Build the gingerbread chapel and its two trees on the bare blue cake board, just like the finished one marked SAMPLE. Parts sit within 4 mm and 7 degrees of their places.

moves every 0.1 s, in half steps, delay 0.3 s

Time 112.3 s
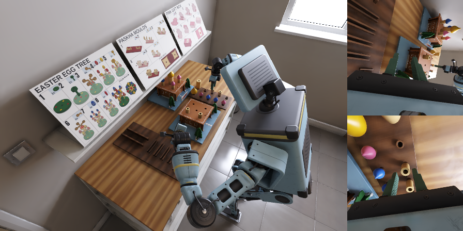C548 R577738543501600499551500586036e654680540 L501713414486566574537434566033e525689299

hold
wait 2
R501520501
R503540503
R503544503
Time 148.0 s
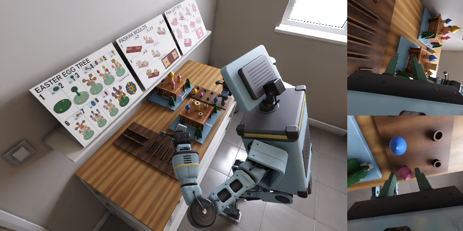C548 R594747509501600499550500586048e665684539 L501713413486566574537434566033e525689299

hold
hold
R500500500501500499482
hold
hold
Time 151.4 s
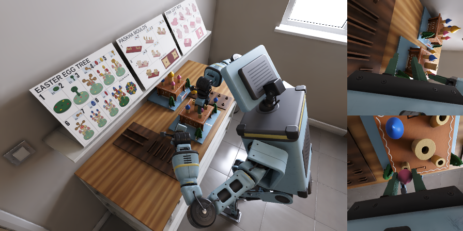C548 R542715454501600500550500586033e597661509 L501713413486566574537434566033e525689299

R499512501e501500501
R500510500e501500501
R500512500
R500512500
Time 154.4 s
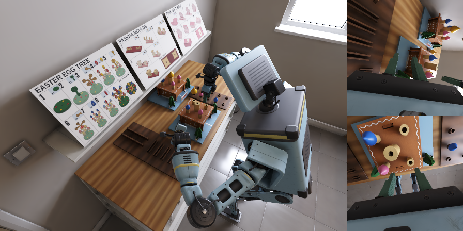C548 R554705475500600500550500586048e617659524 L501713414486566574537434566033e525689299

R554526586e584524535
R554526586e581530530
R552536585e578534524
R546554574e569540519
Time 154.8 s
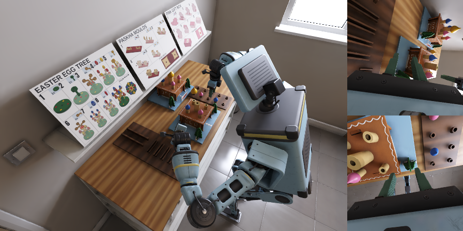C548 R565710492500600500551500586048e631664532 L501713414486566574537434566033e525689299

R537570563e557540514
R526582545e540538509
R517586529e524534506
R509572514
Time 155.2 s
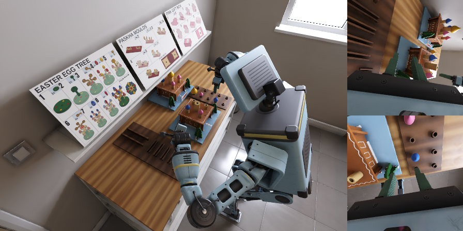C548 R576719510500600500551500586048e648672538 L501713413486566574537434566033e525689299

R503548506
R500524500
hold
hold
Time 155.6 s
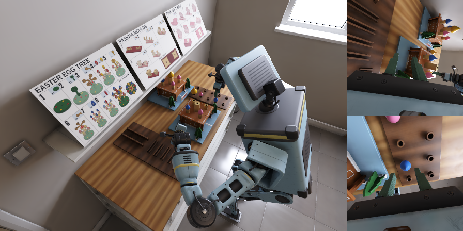C548 R580736517501600500550500586048e654679540 L501713414486566574537434566033e525689299

R500502500
R500516500
R500530500
R500538500
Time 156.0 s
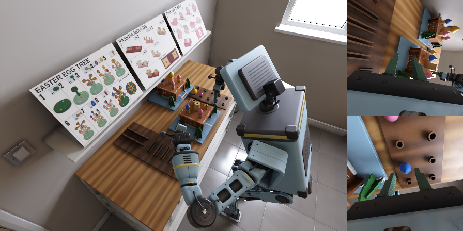C548 R580739517501600500550500586048e655680540 L501713413486566574537434566033e525689299

R500540500499500501500
R500536500
R501526501
R500514500
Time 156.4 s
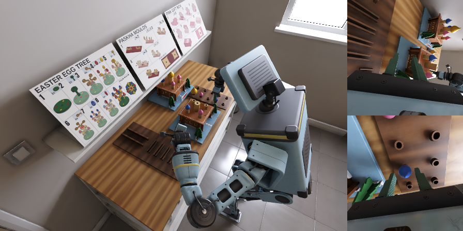C548 R580745517501600500550500586048e654682540 L501713413486566574537434566033e525689299

hold
hold
hold
R500500500500500500482
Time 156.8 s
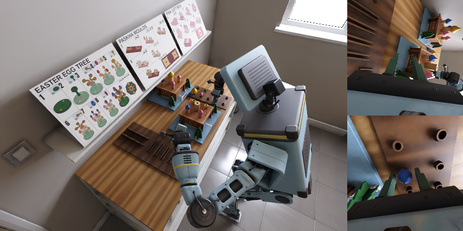C548 R580750517500600499550501586048e654685540 L501713414486566574537434566033e525689299

hold
hold
hold
R500488500
R500464500500500500496
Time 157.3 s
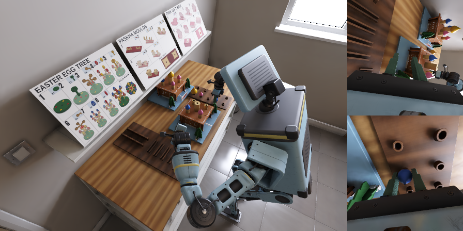C548 R580750517500600499550501586033e654685540 L501713413486566574537434566033e525689299

R494438497e496472499
R484418488
R468414479
R452422467
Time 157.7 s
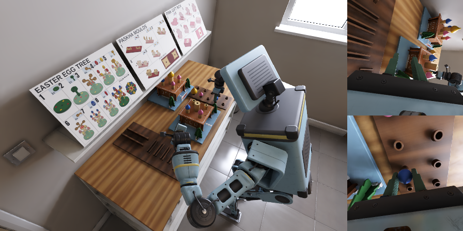C548 R580745517500600499551501586033e655684540 L501713414486566574537434566033e525689299

R437434459
R428448454501500499500
R424460450e414466473
R418466448e413470468
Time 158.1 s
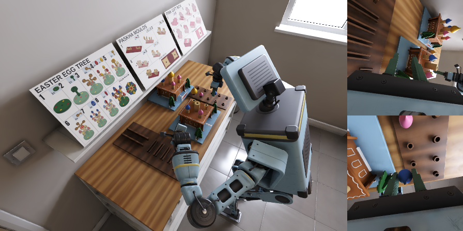C548 R572728512500600499550501586033e647676539 L501713414486566574537434566033e525689299

R418470448e412474461
R418474448
R420478449
R424482450500500500500
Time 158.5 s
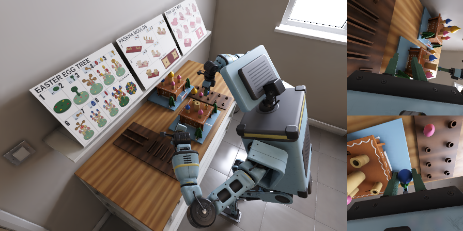C548 R555719501501600500551500586033e628669533 L501713413486566574537434566033e525689299

R434488457
R452498470
R472504483
hold
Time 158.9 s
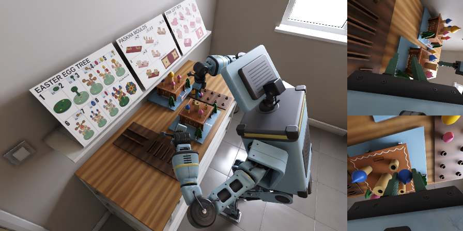C548 R538714489502600500551500586033e610666523 L501713413486566574537434566033e525689299

hold
hold
R500500500
R500502500
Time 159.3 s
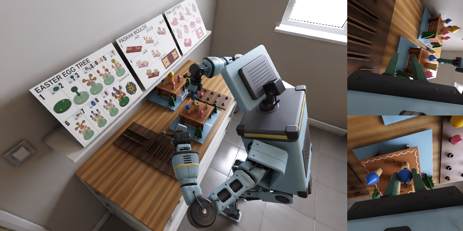C548 R533715486501600500551500586033e604666518 L501713414486566574537434566033e525689299

R500508500
R501512501
R501512501
R500512500
R500512500
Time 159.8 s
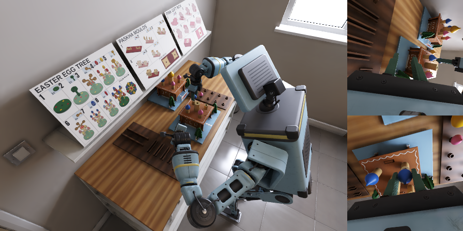C548 R533716486501600500551500586033e604667518 L501713413486566574537434566033e525689299

R500510500
R500510500
R500512500
R500512500
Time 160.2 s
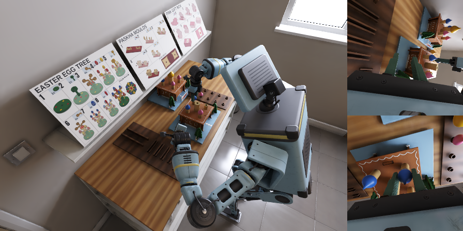C548 R533719486501600500551500586033e604668518 L501713413486566574537434566033e525689299

hold
hold
hold
hold
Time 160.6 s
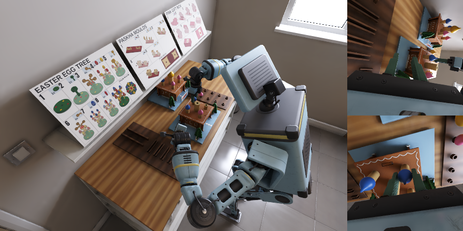C548 R533721486501600500551500586033e604669519 L501713413486566574537434566033e525689299

R500502500500500500515
Re503494500
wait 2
R500488500
R500462503
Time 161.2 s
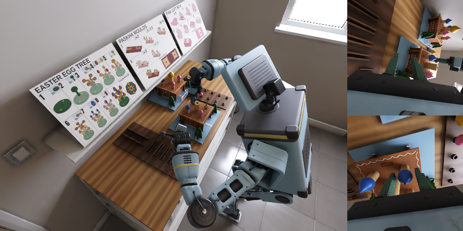C548 R533721486501600500551500586048e604669519 L501713414486566574537434566033e525689299

R505438510
R511424524
R519434544
R527468565
